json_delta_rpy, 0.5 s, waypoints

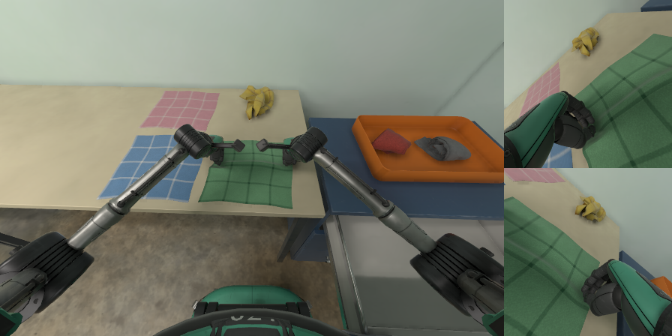R 530 -116 793, 0 0 -100, 100 -6 0, 0, tips 15 48 120, 20 55 124, 4 55 122, -13 55 122, -28 58 109. L 541 114 794, 1 0 -100, -100 6 -1, 2, tips 15 -40 123, 21 -57 124, 4 -58 124, -13 -58 122, -28 -60 109. Base. Head 0 45. Camera 134 0 1284, 61 0 -79, 0 -100 0

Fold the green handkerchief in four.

{"right": {"position": {"x": 0.2, "y": -0.5, "z": -3.6}, "rotation": {"roll": -0.1, "pitch": 0.3, "yaw": 0.0}, "thumb": {"thumb_x": 2.5, "thumb_y": 10.8, "thumb_z": -4.7}, "index": {"index_x": -0.2, "index_y": -10.0, "index_z": -3.3}, "middle": {"middle_x": 0.5, "middle_y": -2.7, "middle_z": -0.1}, "ring": {"ring_x": 0.0, "ring_y": -2.3, "ring_z": 0.0}, "little": {"little_x": 0.9, "little_y": -3.2, "little_z": 0.0}}, "left": {"position": {"x": -0.1, "y": 0.0, "z": -4.5}, "rotation": {"roll": 0.2, "pitch": 0.5, "yaw": 0.0}, "grip": 0.00, "thumb": {"thumb_x": 2.8, "thumb_y": -22.8, "thumb_z": -9.8}, "index": {"index_x": -0.5, "index_y": 10.2, "index_z": -3.6}, "middle": {"middle_x": 0.0, "middle_y": 5.1, "middle_z": -2.1}, "ring": {"ring_x": 0.0, "ring_y": 2.9, "ring_z": 0.0}, "little": {"little_x": 0.3, "little_y": 3.0, "little_z": 0.0}}}
